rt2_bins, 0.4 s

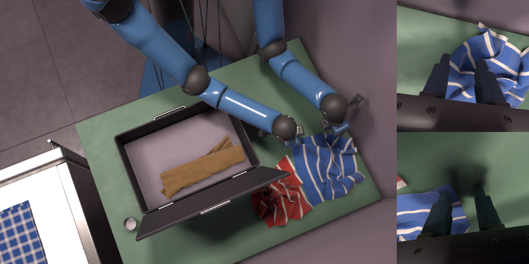R 537 221 17, 8 36 -93, -98 19 -1, 35. L 571 347 92, 20 31 -93, 98 1 21, 37. Base. Camera 674 -210 1339, -21 8 -97, 37 93 0

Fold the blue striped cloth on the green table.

0 132 128 140 122 126 133 162 128 128 128 128 128 128 155 128 128 128
